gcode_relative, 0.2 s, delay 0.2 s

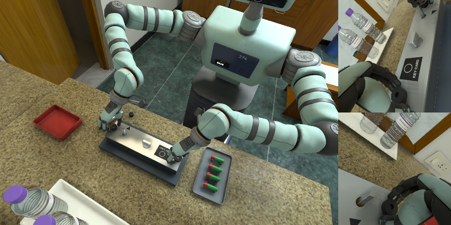R 626 -255 79, -1 1 -100, 94 -34 -1, 30, tips 13 18 104, 21 61 105, 5 61 105. L 597 5 81, 0 1 -100, -85 52 1, 31, tips 12 -17 104, 20 -61 105, 5 -61 105. Base. Camera 852 72 646, -56 -27 -79, -52 85 8

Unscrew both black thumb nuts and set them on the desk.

T1 G91 G1 X-0.2 Y0.2 Z-0.7 A-0.2 B-0.3 C-24.6 S21.5
T1 M100 (thumb) -0.2 3.8 0.0
T1 M100 (index) -1.0 -5.9 0.0
T1 M100 (middle) 0.6 -4.5 0.1
T2 G91 G1 X0.6 Y0.2 Z0.3 A0.3 B0.2 C-24.5 S22.4
T2 M100 (thumb) -0.5 -4.6 0.0
T2 M100 (index) 0.0 5.1 0.0
T2 M100 (middle) 0.0 4.9 0.1
